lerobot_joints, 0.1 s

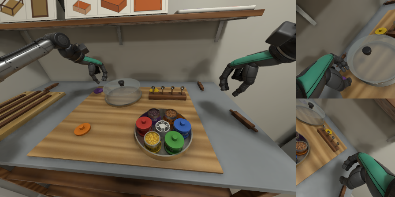R joints 108 66 -60 110 -97 81 -157, 573 -239 146, 1 0 -100, 94 34 1, 23, tips 15 27 124, 23 66 125, 6 66 125, -10 40 66, -22 39 60. L joints 116 51 -77 68 89 -70 -4, 716 321 112, 1 -1 -100, -94 34 -1, 25, tips 15 -27 124, 23 -67 125, 6 -67 125, -10 -41 66, -22 -39 60. Torso joints 93. Base. Camera 250 10 329, 81 10 -58, 10 -99 -4
{"right_j1.pos": 107.6, "right_j2.pos": 65.9, "right_j3.pos": -60.5, "right_j4.pos": 109.5, "right_j5.pos": -96.8, "right_j6.pos": 81.5, "right_j7.pos": -157.0, "right_grip.pos": 24, "right_thumb_x.pos": 14.8, "right_thumb_y.pos": 27.5, "right_thumb_z.pos": 124.4, "right_index_x.pos": 23.3, "right_index_y.pos": 65.6, "right_index_z.pos": 125.0, "right_middle_x.pos": 6.4, "right_middle_y.pos": 65.9, "right_middle_z.pos": 125.5, "right_ring_x.pos": -10.0, "right_ring_y.pos": 40.2, "right_ring_z.pos": 66.1, "right_little_x.pos": -21.7, "right_little_y.pos": 39.4, "right_little_z.pos": 59.7, "left_j1.pos": 115.6, "left_j2.pos": 51.4, "left_j3.pos": -77.1, "left_j4.pos": 67.6, "left_j5.pos": 89.4, "left_j6.pos": -69.6, "left_j7.pos": -3.5, "left_grip.pos": 26, "left_thumb_x.pos": 15.2, "left_thumb_y.pos": -27.2, "left_thumb_z.pos": 123.8, "left_index_x.pos": 23.4, "left_index_y.pos": -66.6, "left_index_z.pos": 125.2, "left_middle_x.pos": 6.3, "left_middle_y.pos": -66.9, "left_middle_z.pos": 125.2, "left_ring_x.pos": -10.1, "left_ring_y.pos": -40.6, "left_ring_z.pos": 65.8, "left_little_x.pos": -21.6, "left_little_y.pos": -38.9, "left_little_z.pos": 59.6, "t1.pos": 92.7, "forward.pos": 0.0, "left.pos": 0.0, "turn_left.pos": 0.0}

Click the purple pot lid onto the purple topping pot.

{"right_j1.pos": 107.6, "right_j2.pos": 65.8, "right_j3.pos": -60.5, "right_j4.pos": 109.5, "right_j5.pos": -96.8, "right_j6.pos": 81.5, "right_j7.pos": -157.0, "right_grip.pos": 24, "right_thumb_x.pos": 14.5, "right_thumb_y.pos": 27.8, "right_thumb_z.pos": 124.6, "right_index_x.pos": 23.7, "right_index_y.pos": 65.2, "right_index_z.pos": 125.5, "right_middle_x.pos": 6.3, "right_middle_y.pos": 65.7, "right_middle_z.pos": 125.7, "right_ring_x.pos": -10.3, "right_ring_y.pos": 40.2, "right_ring_z.pos": 65.9, "right_little_x.pos": -21.5, "right_little_y.pos": 39.4, "right_little_z.pos": 59.8, "left_j1.pos": 114.2, "left_j2.pos": 45.9, "left_j3.pos": -75.4, "left_j4.pos": 51.0, "left_j5.pos": 91.0, "left_j6.pos": -69.3, "left_j7.pos": -15.8, "left_grip.pos": 25, "left_thumb_x.pos": 15.3, "left_thumb_y.pos": -27.0, "left_thumb_z.pos": 123.9, "left_index_x.pos": 23.4, "left_index_y.pos": -66.6, "left_index_z.pos": 125.2, "left_middle_x.pos": 6.4, "left_middle_y.pos": -67.0, "left_middle_z.pos": 125.2, "left_ring_x.pos": -10.1, "left_ring_y.pos": -40.5, "left_ring_z.pos": 65.5, "left_little_x.pos": -21.4, "left_little_y.pos": -38.8, "left_little_z.pos": 59.6, "t1.pos": 92.7, "forward.pos": 0.1, "left.pos": -0.2, "turn_left.pos": 0.0}
